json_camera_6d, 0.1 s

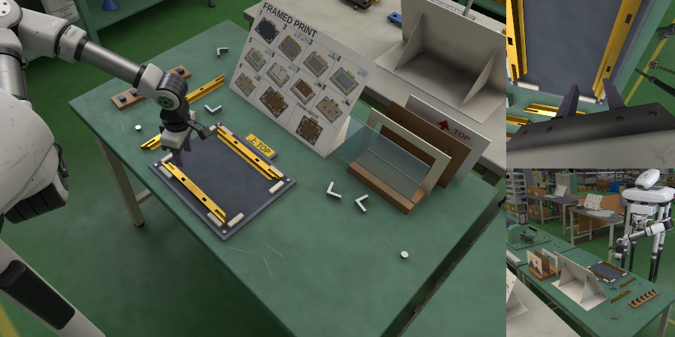R -186 -36 1093, -1 61 79, -29 76 -58, 44. Base. Camera 931, 1 -61 -80
{"arm": {"position": [-0.186, -0.036, 1.093], "rotation": [0.956, 0.238, -0.175, -0.295, 0.756, -0.585], "gripper": 0.044}, "base": [0.000, 0.000, 0.000]}

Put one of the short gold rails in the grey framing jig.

{"arm": {"position": [-0.204, -0.073, 1.116], "rotation": [1.000, -0.003, 0.007, 0.007, 0.793, -0.610], "gripper": 0.044}, "base": [0.000, 0.000, 0.000]}
